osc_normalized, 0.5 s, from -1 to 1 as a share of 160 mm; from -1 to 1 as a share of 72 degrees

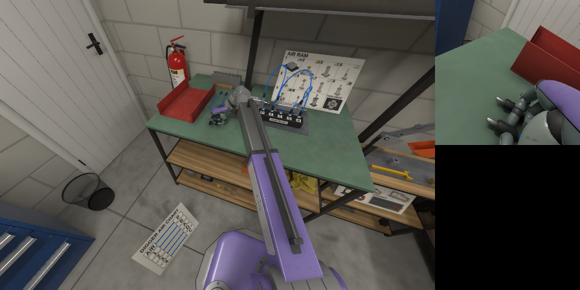R 628 424 815, -19 2 -98, -2 100 3, 0, tips 18 35 103, 20 58 103, 7 35 83, -8 30 75, -18 31 67. Base. Head 20 50. Camera 28 198 1396, 60 22 -77, 34 -94 0

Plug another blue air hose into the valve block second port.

[-0.003, 0.000, -0.006, 0.000, 0.000, 0.000, 1.00, 0.001, 0.019, -0.011, 0.003, -0.015, -0.011, -0.002, -0.016, -0.045, 0.002, -0.011, -0.039, 0.002, -0.007, -0.042, 0.000, 0.000, 0.000, 0.000, 0.000]
